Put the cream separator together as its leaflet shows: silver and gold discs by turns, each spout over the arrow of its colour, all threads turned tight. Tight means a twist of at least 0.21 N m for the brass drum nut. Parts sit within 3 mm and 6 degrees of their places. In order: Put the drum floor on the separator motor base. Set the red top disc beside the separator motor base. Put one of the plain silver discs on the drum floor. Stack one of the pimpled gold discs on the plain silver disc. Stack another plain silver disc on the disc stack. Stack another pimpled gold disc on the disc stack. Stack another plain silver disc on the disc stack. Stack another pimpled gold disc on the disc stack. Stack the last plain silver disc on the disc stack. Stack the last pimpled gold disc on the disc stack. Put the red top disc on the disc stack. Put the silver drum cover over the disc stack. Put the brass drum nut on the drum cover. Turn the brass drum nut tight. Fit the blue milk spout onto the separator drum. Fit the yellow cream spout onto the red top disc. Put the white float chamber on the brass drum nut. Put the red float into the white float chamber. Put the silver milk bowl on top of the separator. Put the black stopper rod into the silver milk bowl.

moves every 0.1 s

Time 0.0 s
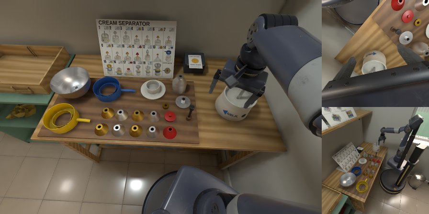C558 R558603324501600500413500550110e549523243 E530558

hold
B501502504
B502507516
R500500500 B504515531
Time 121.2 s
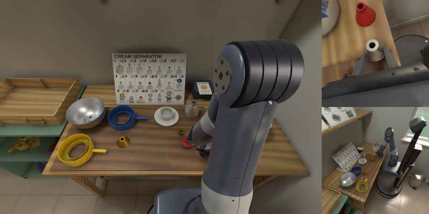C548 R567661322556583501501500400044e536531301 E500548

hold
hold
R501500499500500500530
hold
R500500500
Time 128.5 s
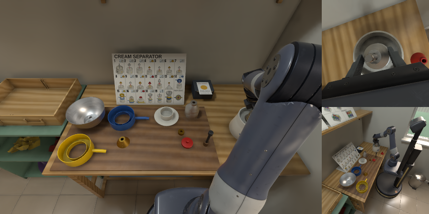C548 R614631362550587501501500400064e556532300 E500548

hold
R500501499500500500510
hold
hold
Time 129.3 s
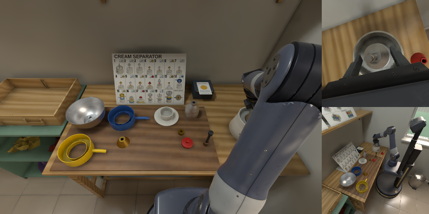C548 R614630362550587501501500400074e556532300 E500548

R491481498
R481481498500500500494
R466488496500500501500
R453496495500500502494
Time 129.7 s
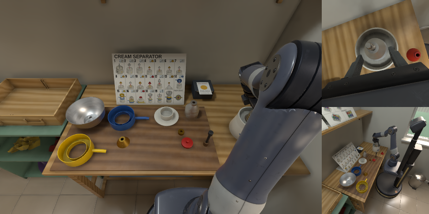C548 R606623361549587501501500400068e551529294 E500548

R446502494500500502500
R444506494499500502494
R444509494499500502500
R444510494500500502494
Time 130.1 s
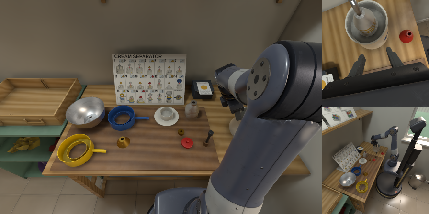C548 R582625359547588501501500400057e543527291 E500548

R445510494500500503500
R445509494500501503493
R444509494
R444510494500500502500
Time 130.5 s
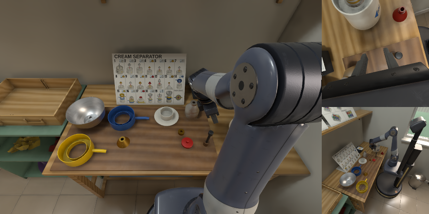C548 R558629356545589501501500400044e537527290 E500548

R444510494500500503500
R444510494499500503500
R444510494499500503500
R444511494
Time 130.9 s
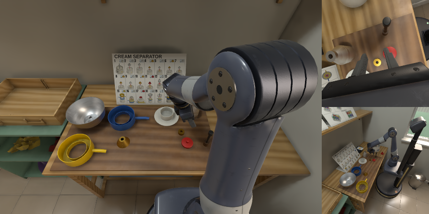C548 R534634354543591500501500400044e530528292 E500548

R445510494500500502500
R444510494500500503500
R445510494500500503500
R444511494500500503500
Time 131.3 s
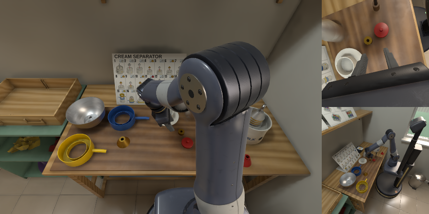C548 R510638351540592501501500400044e520531296 E500548

R445510495
R445510495500501503500
R444510494
R445510494500500502500
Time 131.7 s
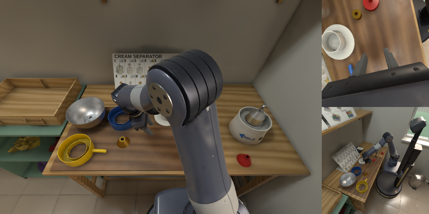C548 R486642349538593501501500400044e508536299 E500548

R446510494500500503500
R445510494
R446510494500500503500
R448511494
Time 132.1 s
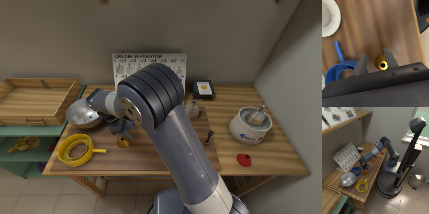C548 R462646346535594501501500400044e495544301 E500548

R454511495500500502500
R464511496500500502500
R479510498
R491508499
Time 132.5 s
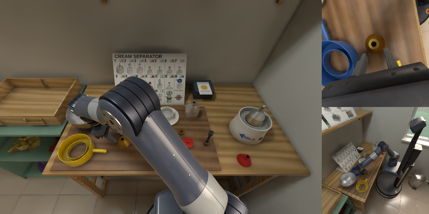C548 R447651344533594501501500400044e485552303 E500548

R498504499
hold
hold
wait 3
R502499500
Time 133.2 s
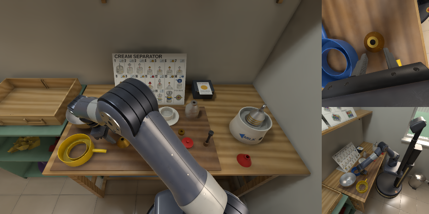C548 R446652344533594501501500400044e484553303 E500548

hold
hold
hold
R501506499
R501513499
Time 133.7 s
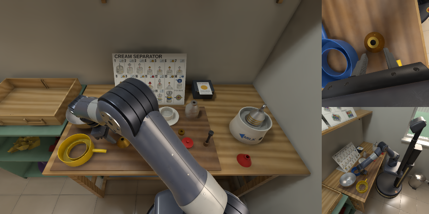C548 R446653344533595501501500400044e484553303 E500548

R501519499
R503521499
R508514497
R515506495
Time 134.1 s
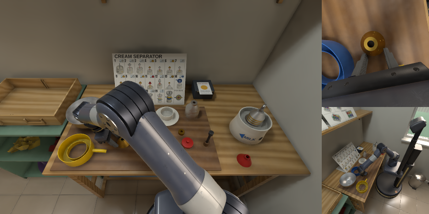C548 R447661344533594500501500400044e483555304 E500548

R525501489
R533500484
R536498482
R538498481
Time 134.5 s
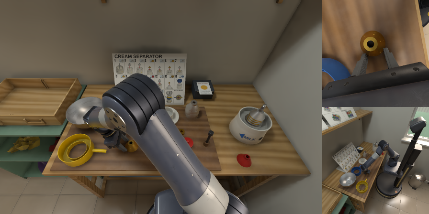C548 R460662338533595501501500400044e489548302 E500548

R538499481
R538499482
R538498483
R539498483
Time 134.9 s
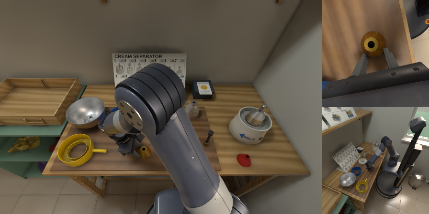C548 R476661330532595501501500400044e497540298 E500548

R540499483
R540499484
R540499486
R540499487
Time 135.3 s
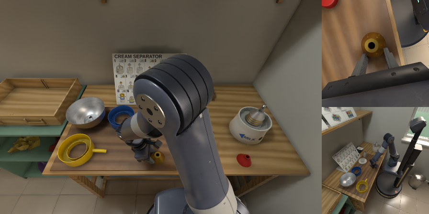C548 R493661324532595501501500400044e506535294 E500548

R541499489
R542499491
R542499493
R541499494
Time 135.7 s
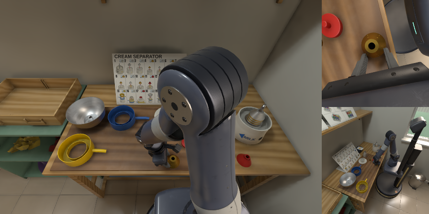C548 R511661320532595501501500400044e515531292 E500548

R542500495
R542500497
R543499499
R543499500
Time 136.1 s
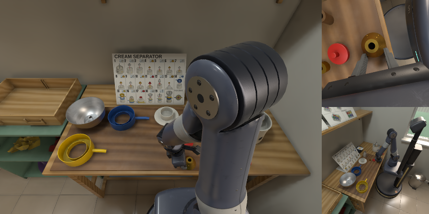C548 R529662319532595500501500400044e525528291 E500548

R542499501
R542499502
R542500503
R542500503
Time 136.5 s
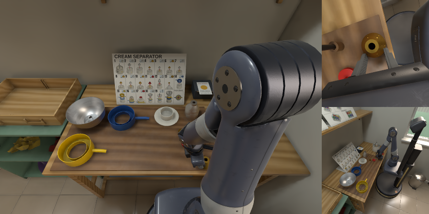C548 R547662320532595500501500400044e534527291 E500548

R535499503500500500500
R529499504
R523500504
R519500503
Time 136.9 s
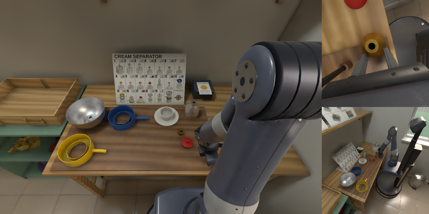C548 R560662321532595500501500400044e540527292 E500548

R515500502
R512500502
R506499501
hold
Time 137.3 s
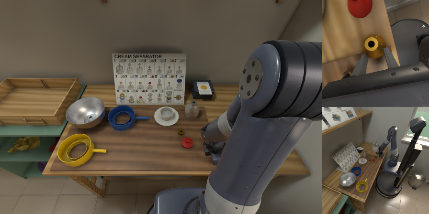C548 R564661322532595500501500400044e542528292 E500548

hold
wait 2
R500500500
R500500501
hold
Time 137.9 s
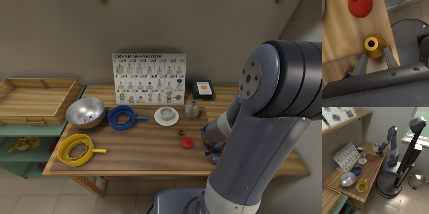C548 R564661322532595500501500400044e542528293 E500548

R500500500
hold
hold
R500500500500500500530
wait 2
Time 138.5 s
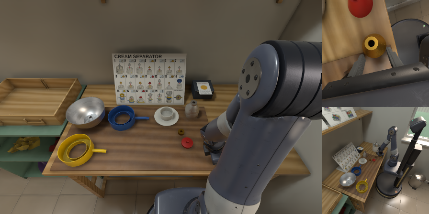C548 R564662322533595500501500400061e542528293 E500548

hold
hold
hold
R503500499
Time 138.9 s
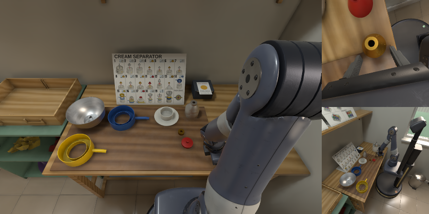C548 R564662322533595500501500400074e542528293 E500548

R508500499
R513501500500500501500
R517503500
R515505500500500501500
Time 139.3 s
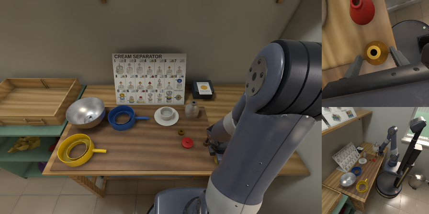C548 R570663322531595500501500400074e545528294 E500548

R508507500
R501507500
hold
R500500499
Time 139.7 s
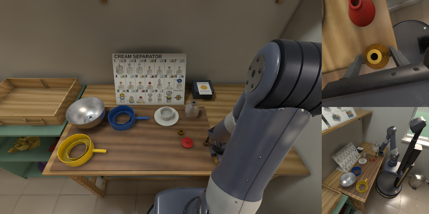C548 R571665322531595500501500400074e547529297 E500548

hold
R500500500501500500494
R500500500
hold
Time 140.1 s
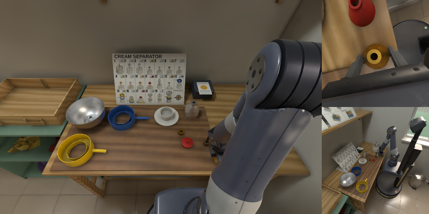C548 R571665322531595501501500400068e547529297 E500548

R501500500500500500494
hold
R500500500500500500494
hold
R500500499500500500494
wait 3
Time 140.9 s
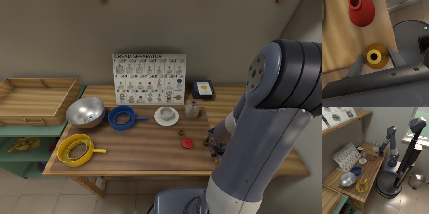C548 R571665322531595501501500400064e547529297 E500548

R501493500
R501484501
R503471503
R506460505
